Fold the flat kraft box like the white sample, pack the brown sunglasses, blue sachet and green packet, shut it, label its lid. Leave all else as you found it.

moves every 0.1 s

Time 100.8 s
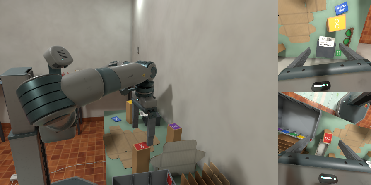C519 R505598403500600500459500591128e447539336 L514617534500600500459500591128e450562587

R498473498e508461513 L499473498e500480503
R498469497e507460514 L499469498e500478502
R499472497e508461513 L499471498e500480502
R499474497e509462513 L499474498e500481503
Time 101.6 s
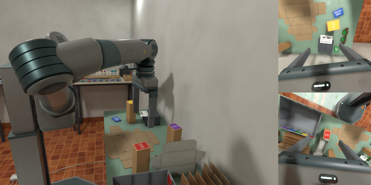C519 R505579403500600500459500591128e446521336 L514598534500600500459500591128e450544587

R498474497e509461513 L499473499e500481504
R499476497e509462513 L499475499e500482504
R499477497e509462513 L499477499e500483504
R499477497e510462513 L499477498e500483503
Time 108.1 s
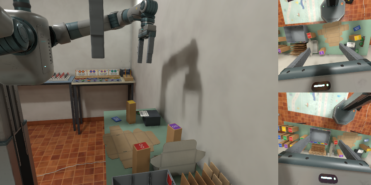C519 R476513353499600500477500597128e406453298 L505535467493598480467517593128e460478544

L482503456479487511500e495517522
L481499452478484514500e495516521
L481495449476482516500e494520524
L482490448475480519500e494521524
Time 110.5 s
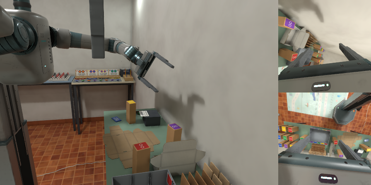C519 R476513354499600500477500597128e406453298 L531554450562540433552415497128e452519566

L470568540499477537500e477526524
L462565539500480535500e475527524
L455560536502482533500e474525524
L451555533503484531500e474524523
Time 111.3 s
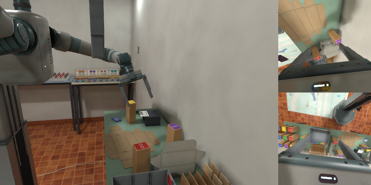C519 R476513354499600500477500597128e406453298 L502592475537583459592473527128e440537575

L454525519505493520500e478513517
L459520516504495518500e479511516
L464516513504496515500e481509514
L470512510503497512500e482507514
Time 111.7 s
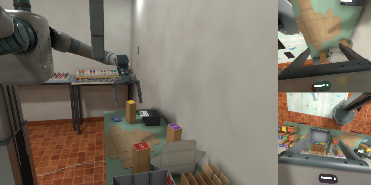C519 R476513354499600500477500597128e406453298 L487599482520591465594492533128e436542577

L476510507503498509500e484505513
L483507505502499506500e485504512
L490504502501499504500
hold
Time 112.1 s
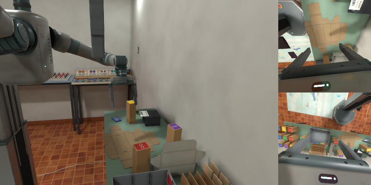C519 R476513354499600500477500597128e406453298 L481602485513594468594499535128e434543578

hold
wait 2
L499500498
L498500497
hold
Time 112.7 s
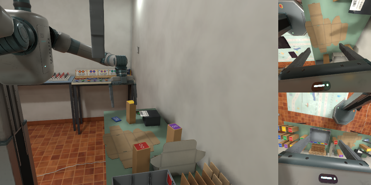C519 R476513354499600500477500597128e406453298 L480602485512594468593500536128e434543578

L498501497
hold
hold
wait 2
R498502495
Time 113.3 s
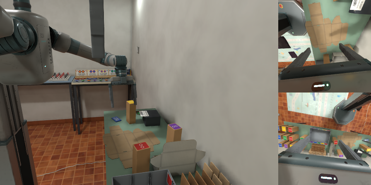C519 R476513354499600500477500597128e406453298 L480602485512594468593500536128e434544578

R499505493501499499500
R499510489
R500516486502498499500e506496504
R501522483503498499500e505500501
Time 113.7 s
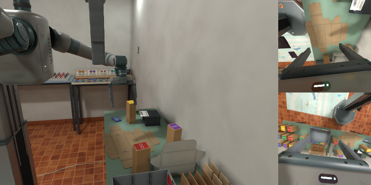C519 R476517351500600501475499597128e406457296 L480602485512594468593500536128e434544578

R502528482504496499500e505505499
R502534482504495499500e505510496
R502540482504494499500e506513495
R502546485504492499500e507516494
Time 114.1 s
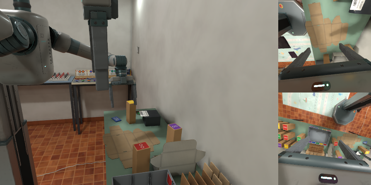C519 R478529347500600507469494595128e405466291 L480602485512594468593500536128e434544578

R502552490505490498500e512524494
R503557498506487498500e518535492
R503561505506485498500e525550491
R504564514506483498500e532563492
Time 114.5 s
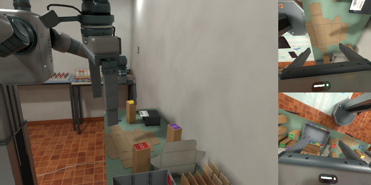C519 R480548347501599514454488588128e405478288 L480602485512594468593500536128e434544578

R504565523506480497500e537571495
R505564534506478496500e544579499
R506562544506476495500e549584504
R506559553506474495500e554586511 Le489499511
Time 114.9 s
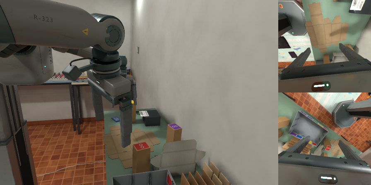C519 R483569359501598521433485572128e414495286 L480602485512594468593500536128e434544578

R505554559506472494500e556581517
R503548564506470492500e558575525
R501542567505469491500e560565531
R498537568504469491500e561557536
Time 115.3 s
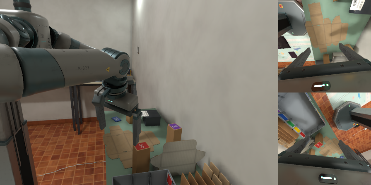C519 R484586382501596527410489543128e428517290 L480602485512594468593500536128e434544578

R496531568504470490500e561549541
R494526566504470490500e559539542
R492521562503471489500e557532544
R491517557503472490500e555526546
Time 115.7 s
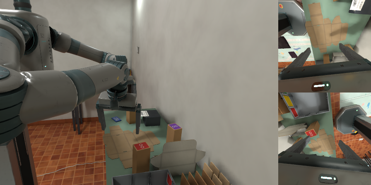C519 R483594405502595531400500508128e444529300 L480602485512594468593500536128e434544578

R489513552502474490500e552521546
R489511546502477491500e548516545
R489509540502479491500e543513543
R490507533502482492500e538511541
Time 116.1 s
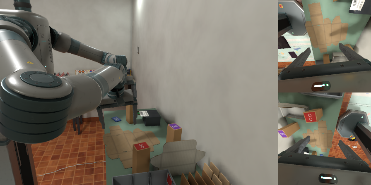C519 R480598422504594533403511480128e457533311 L480602485512594468593500536128e435544578

R491505526501484493500e535507538
R492504519501488495500e530505534
R494503513500491497500e526505530
R496503507500495498500e521505525
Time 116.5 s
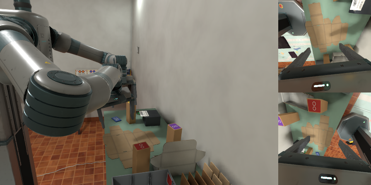C519 R477599429504594534407517466128e463534317 L480602485512594468593500536128e435544578

R498502503
hold
hold
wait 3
R499502496
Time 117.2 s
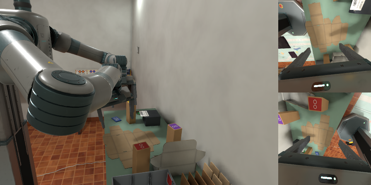C519 R477599430505594534408517465128e464534318 L480602485512594468593500536128e435544578

hold
hold
R499502498
hold
hold
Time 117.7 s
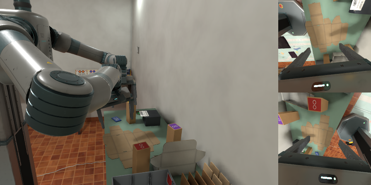C519 R477599430505594534408517465128e464534317 L480602485512594468593500536128e434543578

R491519506503500498477 L501515494501501500477
R481537513505499495460 L502529490501501500460
R473551519507499493465 L503540486501501500460
R472552521507499492470 L503542486500500500466
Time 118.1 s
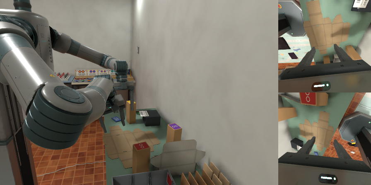C519 R471611435510592539409524466067e461541319 L481611482512594468594500535069e435548575

R472553522507499493500 L503542486
R472553522507499493476 L503542487500500500477
R472553522508499492500 L504542487
R472552521508499492478 L504542486500501500477
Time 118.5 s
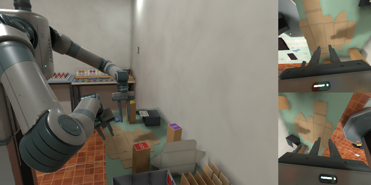C519 R462629443517587547412535467020e455558323 L483626478511594468594500535021e434556570

R473553520507499492500 L504542487
R474551520507499492487 L503541487501500499488
R477544518506499493500 L503535489501500499500
R481534513505500495500 L502527491
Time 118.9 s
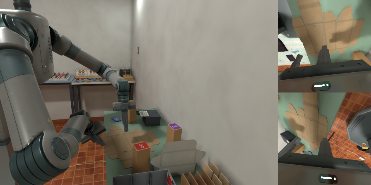C519 R453646451523581553416545469000e444574327 L484639474511594468594500534000e434564564

R489520507503500497500 L501516494
hold
hold
hold
hold
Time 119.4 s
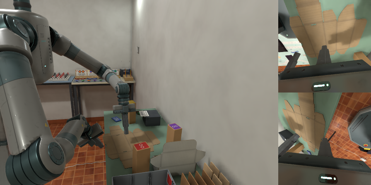C519 R451649452525580555417547470000e440578329 L484642473512594468594500534000e433566562

hold
R498504499501500498500e506508515 L499514499
R496507500501500497500e501511514 L498527500
R494510500502500496500e497514514 L498536501
R494509500502500496500e494515513 L498533500
